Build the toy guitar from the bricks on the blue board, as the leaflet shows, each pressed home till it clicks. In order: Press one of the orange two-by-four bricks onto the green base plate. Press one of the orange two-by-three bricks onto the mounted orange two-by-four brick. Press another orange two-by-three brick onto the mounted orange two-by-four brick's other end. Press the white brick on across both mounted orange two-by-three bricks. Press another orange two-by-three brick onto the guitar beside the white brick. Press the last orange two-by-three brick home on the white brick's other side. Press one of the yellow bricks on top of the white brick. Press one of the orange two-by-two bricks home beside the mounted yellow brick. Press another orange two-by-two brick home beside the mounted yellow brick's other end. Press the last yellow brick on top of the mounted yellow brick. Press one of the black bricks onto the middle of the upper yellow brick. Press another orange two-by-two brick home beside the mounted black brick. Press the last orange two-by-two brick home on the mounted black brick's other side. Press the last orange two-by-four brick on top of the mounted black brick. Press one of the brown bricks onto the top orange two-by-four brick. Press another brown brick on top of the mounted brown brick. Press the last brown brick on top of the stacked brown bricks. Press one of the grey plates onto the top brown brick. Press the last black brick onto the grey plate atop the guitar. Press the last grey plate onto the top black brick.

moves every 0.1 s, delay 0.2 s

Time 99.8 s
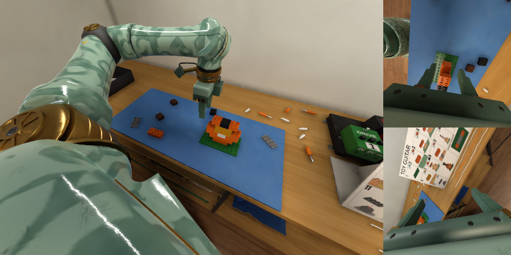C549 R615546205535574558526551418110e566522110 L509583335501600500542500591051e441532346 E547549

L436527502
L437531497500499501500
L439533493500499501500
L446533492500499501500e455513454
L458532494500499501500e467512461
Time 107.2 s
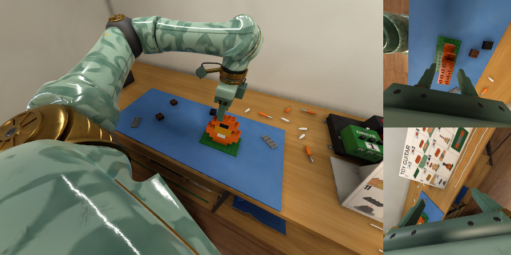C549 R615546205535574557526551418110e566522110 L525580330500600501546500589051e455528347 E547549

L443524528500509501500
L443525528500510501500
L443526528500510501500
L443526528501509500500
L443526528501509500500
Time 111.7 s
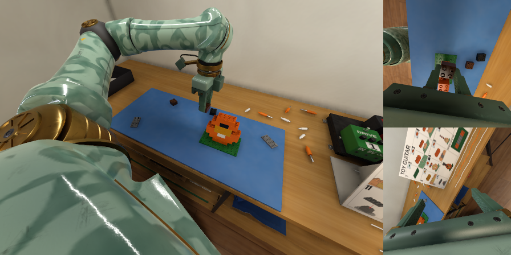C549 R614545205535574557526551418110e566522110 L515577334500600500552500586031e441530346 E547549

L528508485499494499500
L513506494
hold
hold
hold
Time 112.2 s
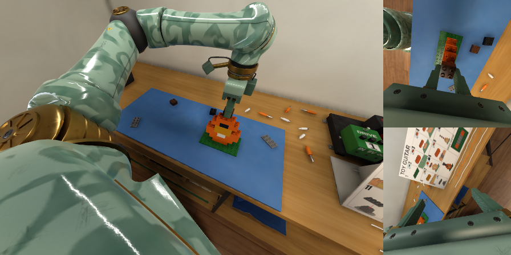C549 R614545205535574557526551418110e566522110 L531576326500600500543500590031e462524346 E547549

hold
L500506500
L500511499
L500509501
L499503502
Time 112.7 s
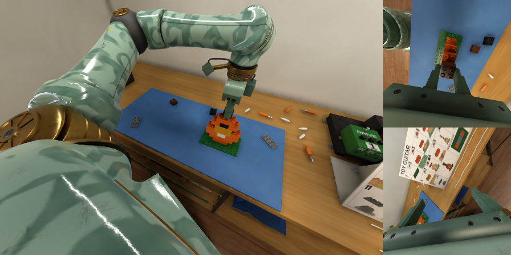C549 R614545205535574557526551418110e566522110 L531578326500600500543500590031e462525346 E547549

L498502501
L498502499
L498505499
L499509499
L500509500
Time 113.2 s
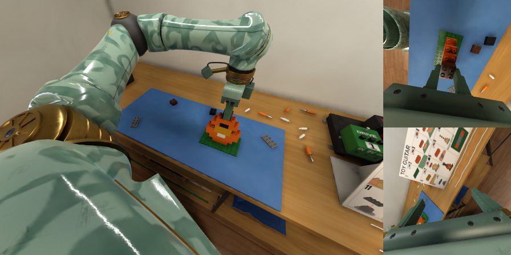C549 R614545205535574557526551418110e566522110 L531579326501600500543500590031e461526347 E547549

hold
L499504500
L499502500
hold
hold
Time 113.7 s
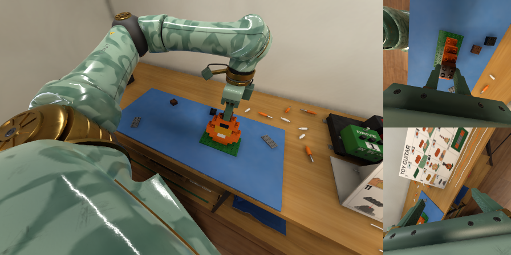C549 R614545205535574557526551418110e566522110 L531580326501600500543500590031e462527347 E547549

L499502500500500501520
hold
L500500500
hold
L500496499
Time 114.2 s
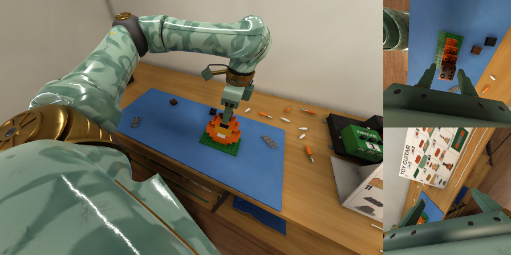C549 R614545205535574557526551418110e566522110 L531580326500600500543500590051e462527347 E547549

L498484501
L495472506500501499500
L487470521
L480479535
L483504542
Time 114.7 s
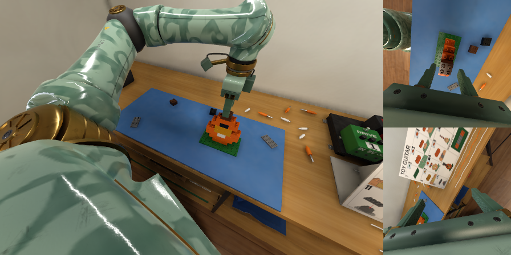C549 R614545205535574557526551418110e566522110 L530573328501600500544500590051e460524346 E547549

L493529541501501501500
L505546534
L513552527
L517555522
L518554520501501500500
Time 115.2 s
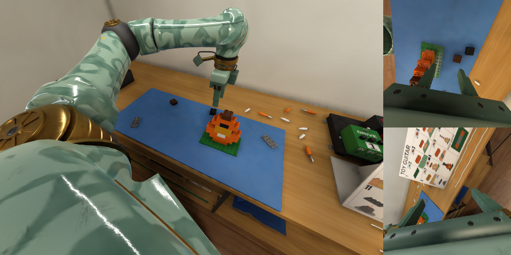C549 R614545205535574557526551418110e566522110 L526582348500600500545500590051e453530347 E547549

L515548515
L510538510
L505522504
L502508501
hold
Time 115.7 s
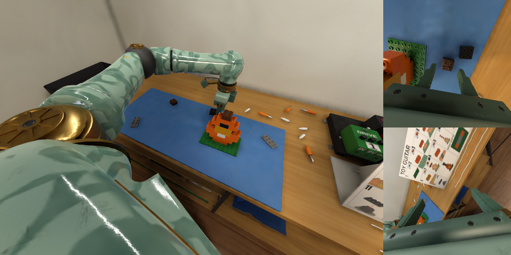C549 R614545205535574557526551418110e566522110 L533606356499600500545500589051e462543348 E547549

hold
L500511499
L500521499
L500521499
L500513500500501499500
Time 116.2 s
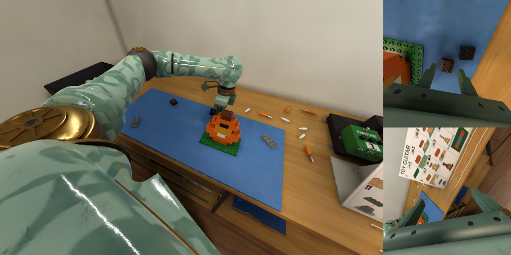C549 R614545205535574557526551418110e566522110 L534610356499600501545500589051e462545348 E547549

L500505500
L499501500500500500500
L500500500
hold
L500500500500500500460
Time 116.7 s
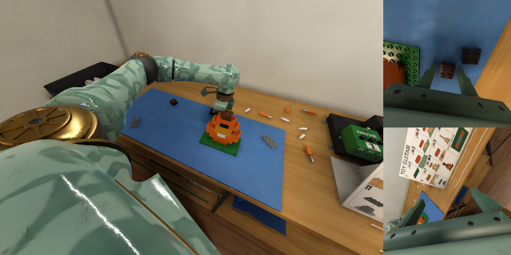C549 R614545205535574557526551418110e566522110 L534615356500600501546500589051e463549348 E547549

L499499500500500500460
L499499499500500500466
hold
L500497500
L500481500e500487501
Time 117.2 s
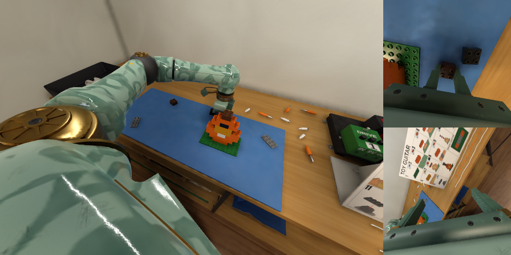C549 R614545205535574557526551418110e566522110 L534615356500600500546500589031e463548348 E547549

L500462497500499500500
L499445490
L498438482
L498436474500499500500
L497438467
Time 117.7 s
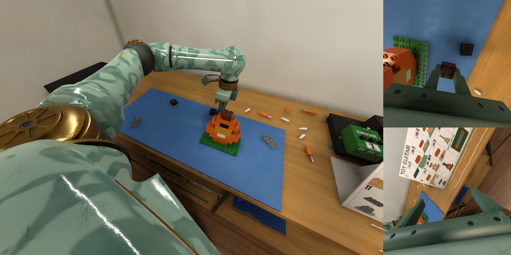C549 R614545205535574557526551418110e566522110 L534598354500600501545499589031e462541348 E547549

L496443460499499501500
L496452455
L496476456499499501500
L497500461
L498508476
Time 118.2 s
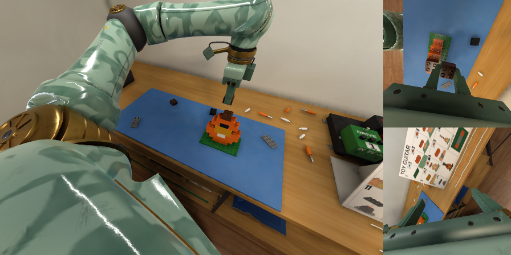C549 R614545205535574557526551418110e566522110 L532569335501600501544499590031e461523346 E547549

hold
hold
hold
L500506499
L500512499
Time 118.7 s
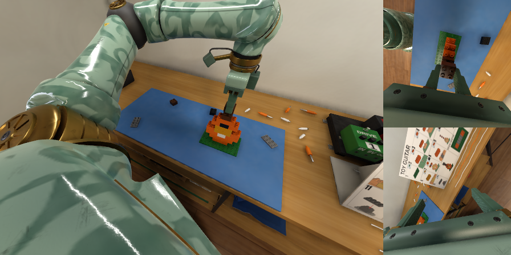C549 R614545205535574557526551418110e566522110 L532571326500600500543500590031e462521346 E547549

L499509500
L499503502
L498501500
L498501498
L499505499
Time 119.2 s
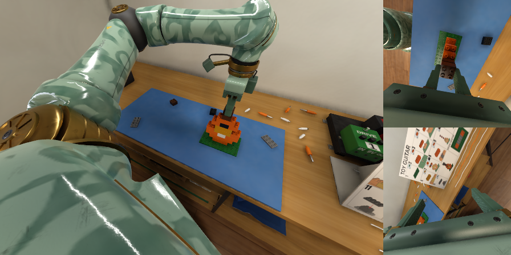C549 R614545205535574557526551418110e566522110 L532574326500600500543500590031e462523346 E547549

L500509500
L500509500
L499506500
L499504500
L499502500
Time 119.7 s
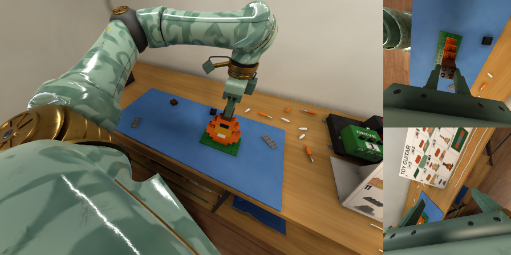C549 R615545205535574557526551418110e566522110 L532575326500600500543499590031e462524346 E547549

L499501500
hold
hold
L500501500499500501520
hold
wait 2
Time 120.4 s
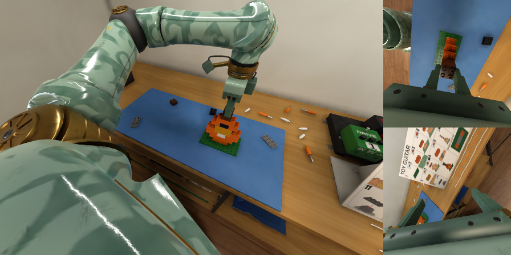C549 R614545205535574557526551418110e566522110 L531575326500600500543500590032e462524346 E547549

L494492501
L486479505501502499500
L471476512501504499500
L454486519500506500500
L446501528500507500500
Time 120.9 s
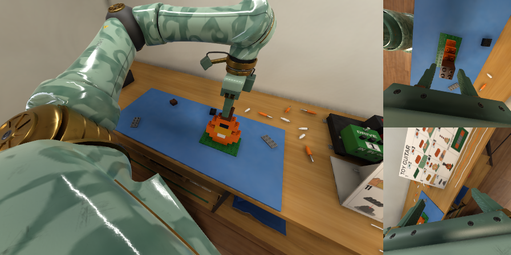C549 R614545205535574557526551418110e566522110 L529572327500600500544500590051e459522346 E547549

L448513537500508500500
L455522543500509501500
L462529547501509501500
L466532550501509501500
L468533551501509501500
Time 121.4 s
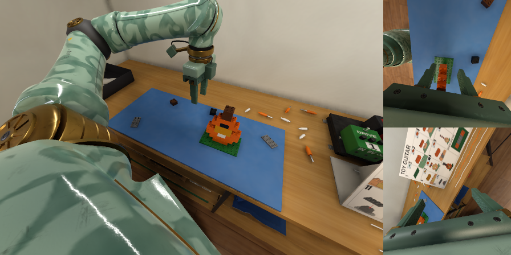C549 R614545205535574558526551418110e566522110 L505573343501600500555500583051e433530344 E547549

L469534551500509500500
L469534551500509500500
L469534551501509500500
L470534551501508501500
L473533545501508501500e504504502
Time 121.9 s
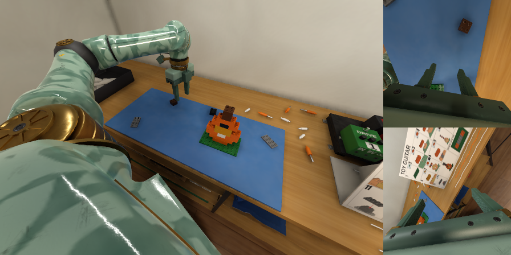C549 R614545205535574558526551418110e566522110 L488590369501600499568500573051e422539340 E547549

L478533536501508500500
L486524523502505500500
L493513511502502500500
hold
hold
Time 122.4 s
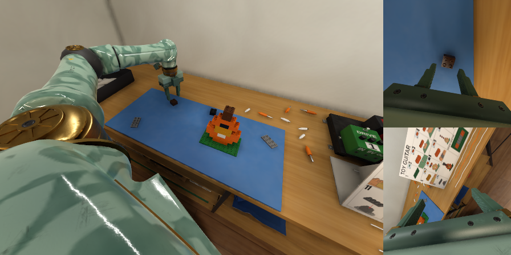C549 R615546205535574557526551418110e566522110 L476607389500600499577500563051e424542341 E547549

hold
L500511500
L500520500
L500520500
L500513500
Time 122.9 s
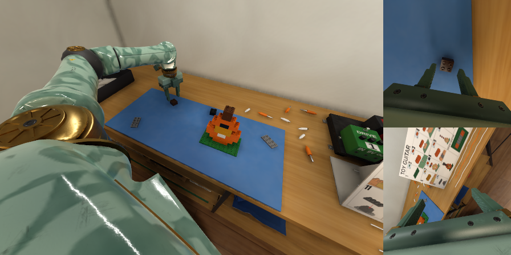C549 R615546205535574557526551418110e566522110 L476609390500600500578500563051e424543341 E547549

L500506499
hold
hold
hold
L500500500500500500460
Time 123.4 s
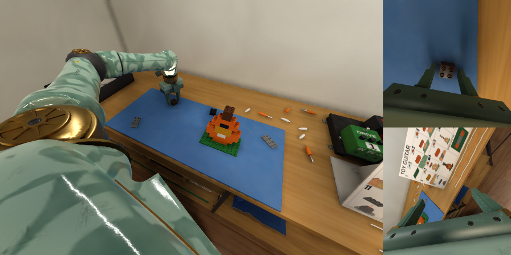C549 R615546205535574557526551418110e566522110 L476615390500600500578500563051e425544341 E547549

L500500500500500500460
L500500500500500500466
hold
L502491497
L507476491500499500500
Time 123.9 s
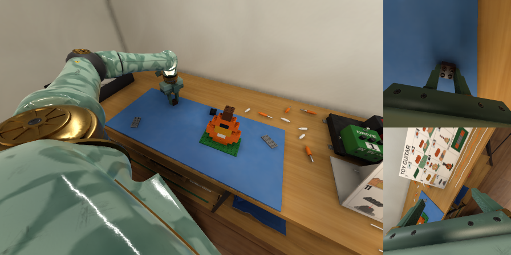C549 R615546205535574557526551418110e566522110 L476615390500600500578500563031e425544341 E547549

L517464481500497500500
L528460468500494500500
L535462460499493500500
L538464457499492500500
L539464456499491500500e517486507
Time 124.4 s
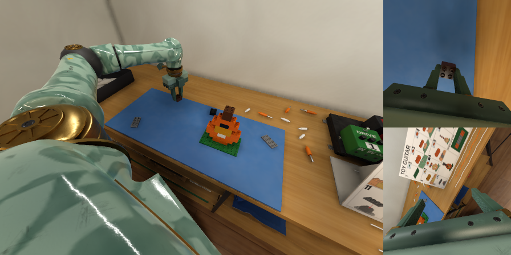C549 R615546205535574557526551418110e566522110 L485601380500600501574499567031e423542341 E547549

L538464455499491500500
L538464455499491500500
L538465455499491501500
L539465455499491500500
L539465455499491500500
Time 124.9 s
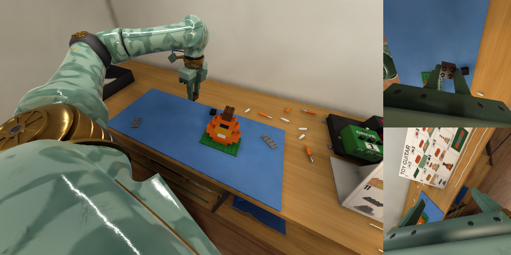C549 R615546205535574557526551418110e566522110 L505583358500600501562499578031e432535344 E547549

Re499500500 L539466454499491500500e540468501
L539468453499491500500
L536480457499492500500
L530497465499493500500
L519507477499495500500
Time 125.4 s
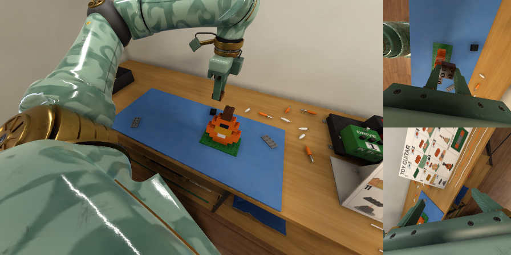C549 R615546205535574557526551418110e566522110 L525565334499600501549500587031e452520345 E547549

L509506489
L502502497500499499500
hold
hold
L500506500
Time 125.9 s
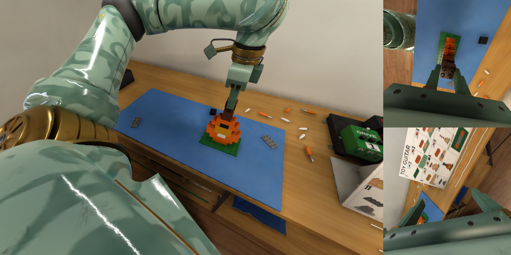C549 R615546205535574557526551418110e566522110 L532567326500600500543500590031e462517344 E547549

L501511500
L500509501
L499503502
L498502500
L497502499
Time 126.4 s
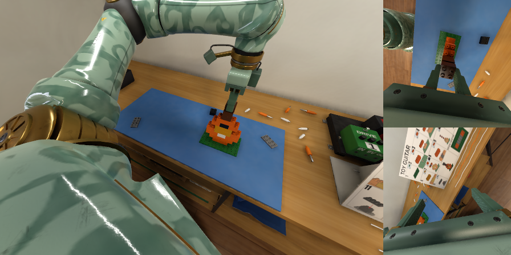C549 R615546205535574557526551418110e566522110 L532569326500600500543500590031e462518345 E547549

L498506499
L500509500
L500509500500500500500
L500506501
L500504501
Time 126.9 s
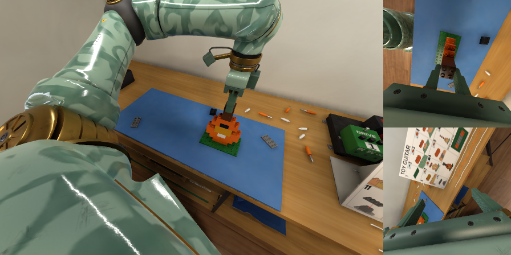C549 R615546205535574557526551418110e566522110 L532571326500600501543499590031e462519345 E547549

L500502501
hold
hold
L500501500
hold
L500501500500500500520
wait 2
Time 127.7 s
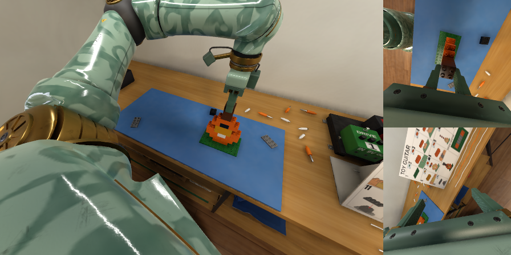C549 R615546205535574557526551418110e566522110 L532570326500600501543499590031e462519345 E547549

L500500500
L498500501
L487499506500503500500
L474501513500507500500
L461513519500513500500
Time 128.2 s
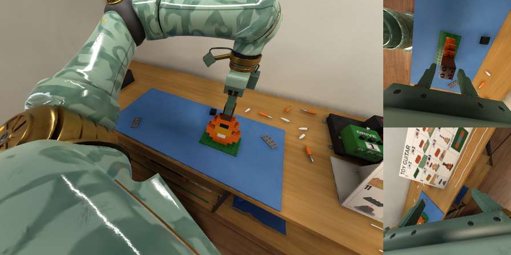C549 R615546205535574557526551418110e566522110 L531571327500600500543500590051e461520345 E547549

L453526523500518500500
L450532525500522500500
L449533525500523500500
L449532525501524500500
L449531524501525500500
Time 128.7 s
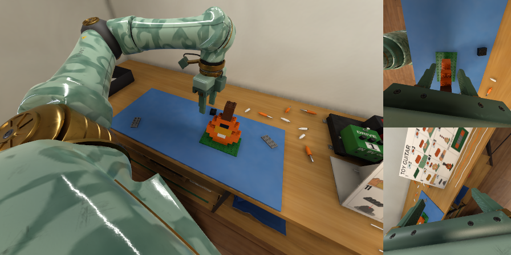C549 R615546205535574558526551418110e566522110 L512580337501600500565500576051e440530346 E547549

L447529522501526501500
L443525519500526501500
L440520514500526501500
L438516510501525500500
L436512506501523500500e456507456
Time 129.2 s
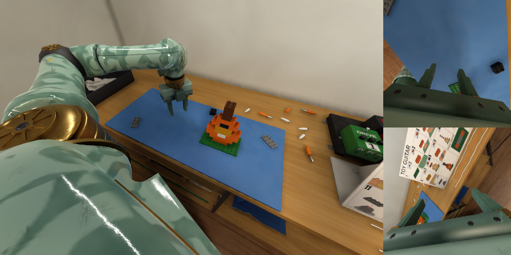C549 R615546205535574558526551418110e566522110 L484596349501600500592499540051e412541334 E547549

L435508504500521501500e461509454
L436508504500517501500e467509454
L438509503500512501500e474510456
L447512502500506501500
L460514502
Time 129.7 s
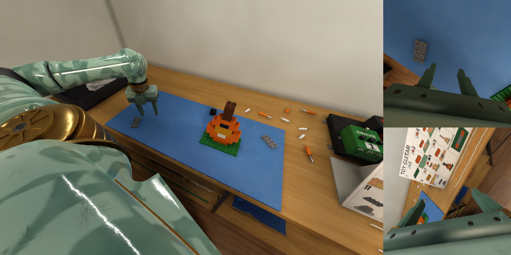C549 R615546205535574557526551418110e566522110 L450603353501600500600499502051e391544312 E547549

L478509502
hold
L500500500
L501500500
L500502500
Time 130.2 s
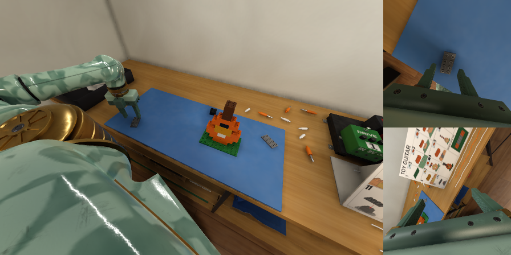C549 R614545205535574557526551418110e566522110 L432607353501600499600499497051e385547300 E547549

L501513500500501500500
L501524500e500509500
L501523500
L500514500
L500506500
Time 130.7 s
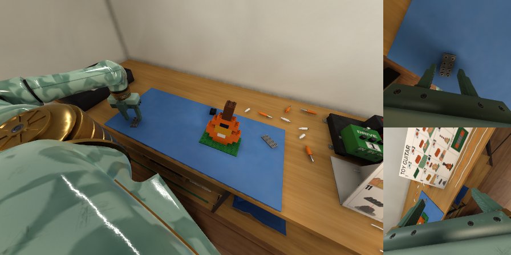C549 R614545205535574557526551418110e566522110 L433612353500600499600500496051e385548300 E547549

hold
hold
hold
L500500500500500499460
L500500500500500499460
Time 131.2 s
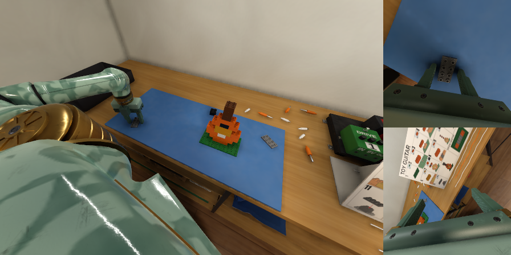C549 R615546205535574557526551418110e566522110 L433617354500600499600500496051e385550301 E547549

L499500499500500500466
hold
L504491499500499500500
L513476497500497500500
L527465494500493500500e505489513
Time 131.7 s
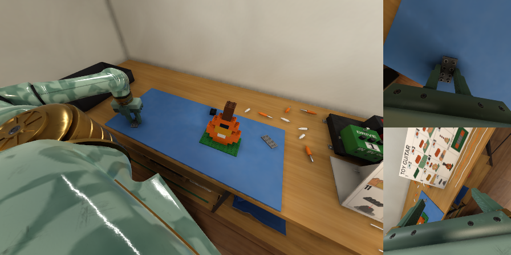C549 R615546205535574557526551418110e566522110 L433616353501600499600499496031e385550300 E547549

L543463489500488501500e511486525
L555464487500484501500e519485536
L559465485500482500500e525486541
L559467483499481499500
L559466483499480499500
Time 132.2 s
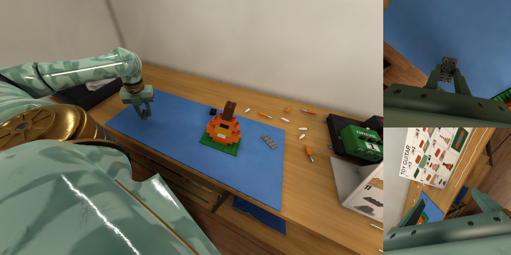C549 R614545205535574557526551418110e566521110 L453598349499600501599500516031e389543310 E547549

L559467483499479499500
L559467483499478499500
L559467483500478500500e556493542
L559466484500478500500e560485536
L559466484500478499500
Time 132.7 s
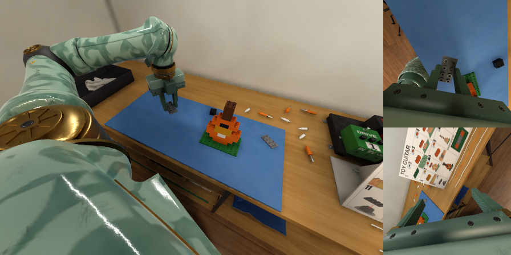C549 R614545205535574557526551418110e566522110 L484581340500600500586500551031e409539332 E547549

L558467483499479499500
L558469483500480499500
L560470483500480499500
L555481484500481499500
L545498486500483499500
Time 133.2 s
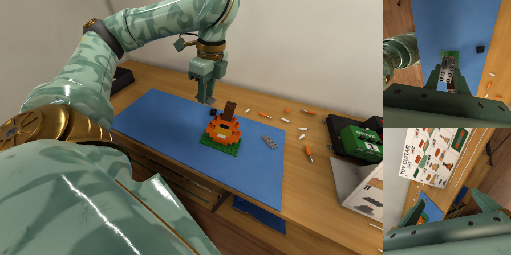C549 R615546205535574557526551418110e566522110 L515565331500600500561500579031e443529346 E547549

L529508492500488499500
L513507498
L503502500
hold
hold
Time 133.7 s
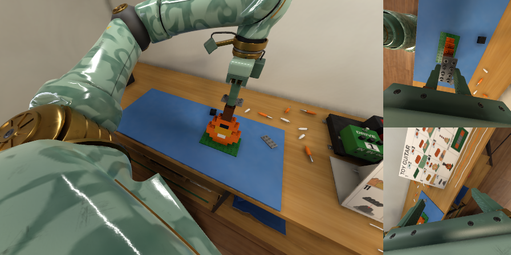C549 R615546205535574557526551418110e566522110 L532564326500600500544500590031e463523346 E547549

hold
hold
L499500501500499500500
hold
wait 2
L500506499
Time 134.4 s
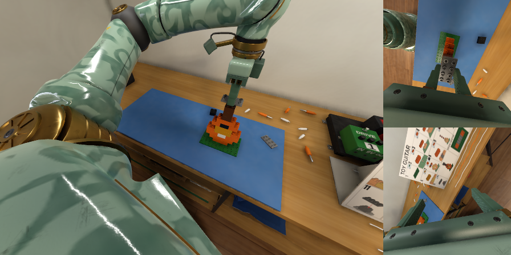C549 R615546205535574557526551418110e566522110 L532564327500600500543500590031e463523346 E547549

L500511499
L499509501
L498503502
L498501500
L498502499
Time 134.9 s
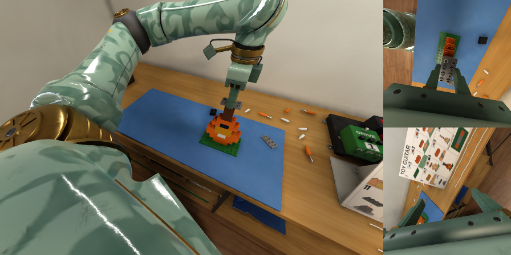C549 R615546205535574557526551418110e566522110 L532567327500600500543500590031e463525346 E547549

L499505499
L499509500
L499509500
hold
L499504501
